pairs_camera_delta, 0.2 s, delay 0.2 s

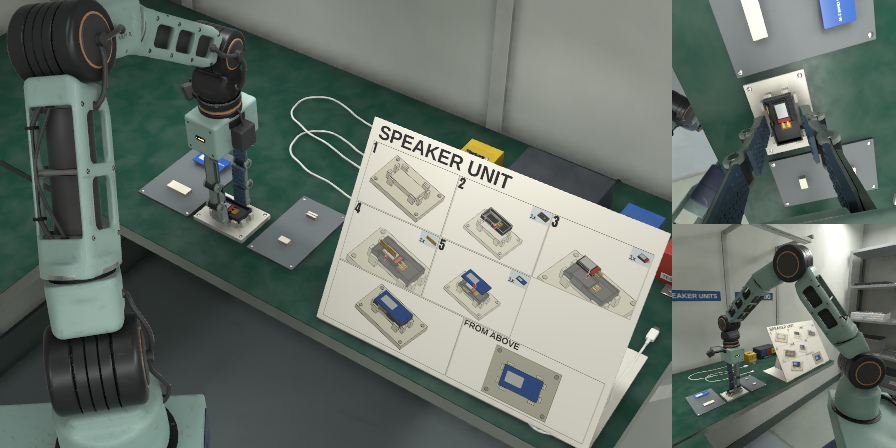R -163 -36 1735, 2 74 67, 59 -55 59, 39. Base. Camera 1179, -2 -74 -67

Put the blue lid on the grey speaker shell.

position x=-1 y=-10 z=-8 rotation rx=-0.1 ry=+0.0 rz=+0.0 | base forward=+0 left=+0 turn_left=+0.0
